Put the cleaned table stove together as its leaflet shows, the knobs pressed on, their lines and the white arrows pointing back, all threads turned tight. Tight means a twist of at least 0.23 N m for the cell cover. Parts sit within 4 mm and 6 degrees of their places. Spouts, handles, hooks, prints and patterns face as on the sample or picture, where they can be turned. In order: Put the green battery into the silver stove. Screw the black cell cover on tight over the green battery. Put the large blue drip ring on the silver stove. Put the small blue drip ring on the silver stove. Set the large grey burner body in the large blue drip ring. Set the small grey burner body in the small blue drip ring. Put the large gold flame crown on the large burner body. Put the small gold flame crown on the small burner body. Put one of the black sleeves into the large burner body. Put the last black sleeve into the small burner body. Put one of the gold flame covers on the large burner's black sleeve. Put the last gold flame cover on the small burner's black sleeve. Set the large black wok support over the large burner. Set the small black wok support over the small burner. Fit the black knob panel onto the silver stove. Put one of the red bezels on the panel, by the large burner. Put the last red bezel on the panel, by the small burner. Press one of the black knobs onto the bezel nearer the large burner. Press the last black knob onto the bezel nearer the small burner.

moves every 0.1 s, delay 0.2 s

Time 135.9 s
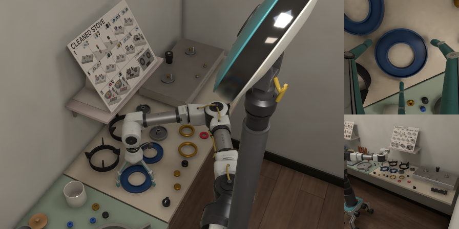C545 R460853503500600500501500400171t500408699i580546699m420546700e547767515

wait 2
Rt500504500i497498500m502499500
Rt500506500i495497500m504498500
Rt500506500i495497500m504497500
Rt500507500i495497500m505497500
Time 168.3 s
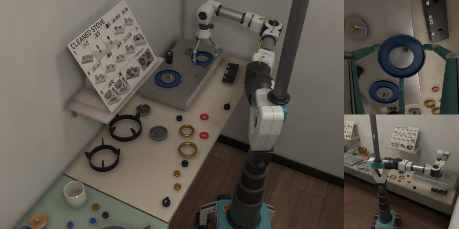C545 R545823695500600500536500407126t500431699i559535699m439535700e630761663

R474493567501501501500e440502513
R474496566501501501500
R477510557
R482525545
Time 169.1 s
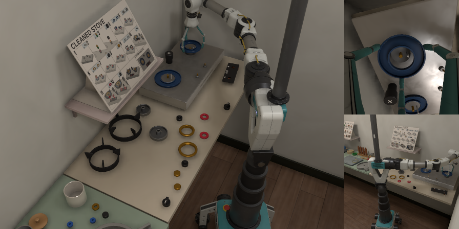C545 R530829731500600499535499406126t500431699i559535699m439535700e597760669

hold
hold
hold
R502500497
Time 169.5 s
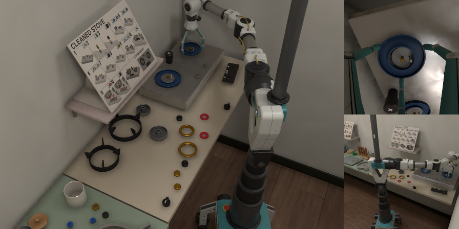C545 R530833732500600500535500406126t500431699i559535699m439535700e596761669

R502501496
R502502496
R501503496t500516501i479487500m522488500
R501504497499500500500
R501505497
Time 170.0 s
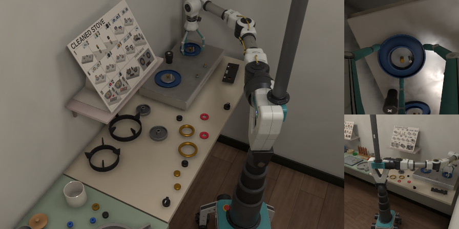C545 R530834731500600500535500406126t500431699i559535699m439535700e597761669

R501506498
R501506498
hold
hold
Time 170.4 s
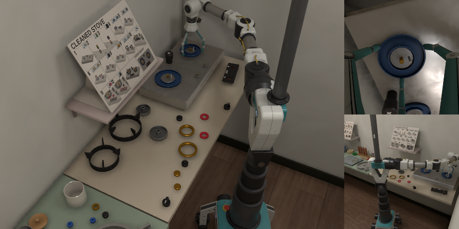C545 R530836731500600499535499406126t500431699i560535699m440536700e597761669

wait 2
Rt500508501i489494501m511494501
Rt500499500i500500501m500500501
Ri501500500m499500500
Rt500499500i501500500m499501500
Rt500498500i501501500m499501500
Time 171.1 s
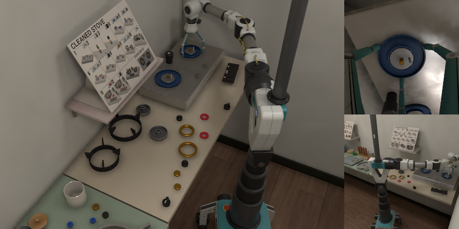C545 R530838731500600499535499406129t500430699i561536700m438536700e596761669

Rt500497500i502501500m498501500
Rt500492500i507504500m493503500
Rt500492500
Rt500495500
Rt500499500
R501497498
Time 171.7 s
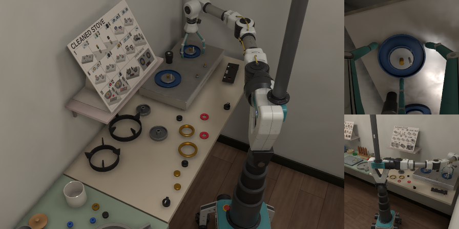C545 R530838731500600499535499406145t500421699i568540700m432540700e596761669

R501495498
R501492498
R501490498
R501490498
hold
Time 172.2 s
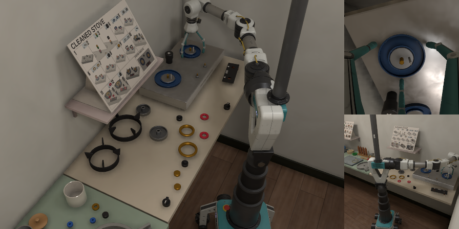C545 R530837731500600499535499406147t500420699i569540700m431540700e596761669

hold
R501497498
hold
hold
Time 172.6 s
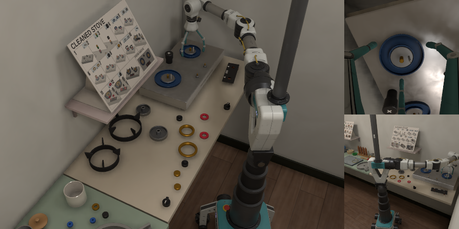C545 R530835731500600499535499406147t500420699i569540700m431540700e596761669

hold
R501489498t500503500i498499500m502499500
R502479498t500509500i493496500m506496500
R503467497500498500500t500512500i490494500m510494500
R506462494500495500500t500512500i490494500m510494500
R514465488501489500500t500505500i496497500m509495500
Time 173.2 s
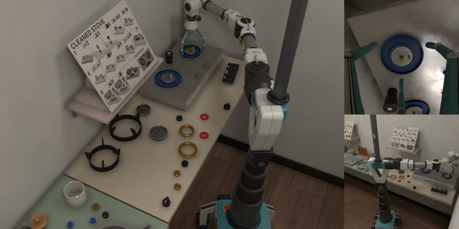C545 R530832731500600499535499406139t500424699i566538700m434538700e596761669

R523472481501483500500t500504500i496497500m504498500
R531482476501479500500t500504500i496498500m503498500
R534489474500477500500t500513500i485491500m513492500e540504496
R535495472500476500500t500503500i497498500m503498500e541504494
